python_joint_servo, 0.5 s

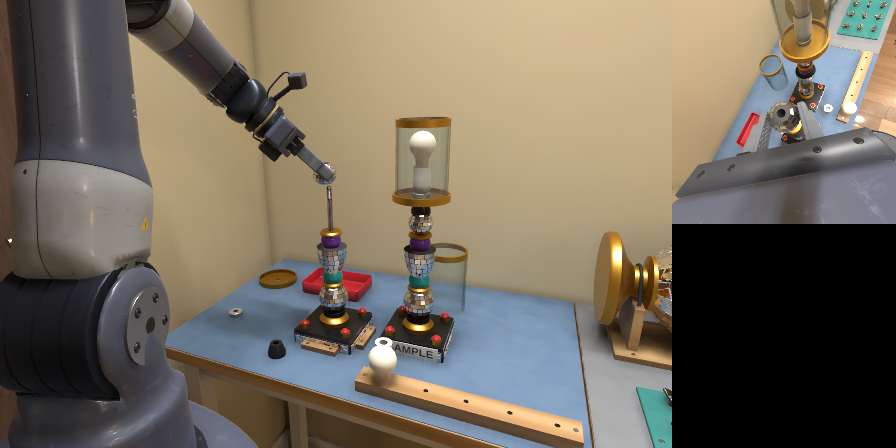R joints -21 18 93 -49 62 -88, 523 20 331, 46 -54 -71, -77 -64 -1, 40. Torso joints 461. Base. Camera -122 -348 458, 84 45 -29, 46 -89 -4
arm.servo_j([-0.369, 0.306, 1.614, -0.852, 1.090, -1.533])
arm.gripper.move(0.040)
torso.move(0.461)
base.move(0.000, 0.000, 0.000)

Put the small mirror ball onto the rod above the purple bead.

arm.servo_j([-0.356, 0.321, 1.626, -0.866, 1.063, -1.520])
arm.gripper.move(0.035)
